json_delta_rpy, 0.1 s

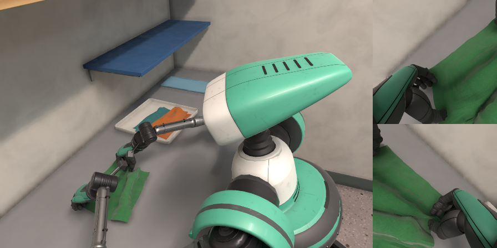R 600 -107 15, 2 1 -100, 100 5 2, 12, tips 15 38 123, 21 63 125, 4 67 125, -12 60 122, -28 62 109. L 606 99 17, 6 -1 -100, -99 8 -6, 59, tips 15 -10 124, 21 -84 126, 4 -84 125, -13 -85 122, -28 -88 109. Base. Camera 41 514 760, 35 -75 -56, -92 -39 -5

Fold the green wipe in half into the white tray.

{"right": {"grip": 0.14}, "left": {"position": {"x": 1.4, "y": 0.0, "z": 0.4}, "rotation": {"roll": -0.1, "pitch": -0.4, "yaw": 0.0}, "grip": 0.72, "thumb": {"thumb_x": 0.5, "thumb_y": 2.1, "thumb_z": 0.0}, "index": {"index_x": 0.0, "index_y": -1.8, "index_z": 0.0}, "middle": {"middle_x": 0.0, "middle_y": -1.8, "middle_z": 0.0}, "ring": {"ring_x": 0.0, "ring_y": -2.0, "ring_z": 0.0}, "little": {"little_x": -0.1, "little_y": -2.4, "little_z": -0.5}}}
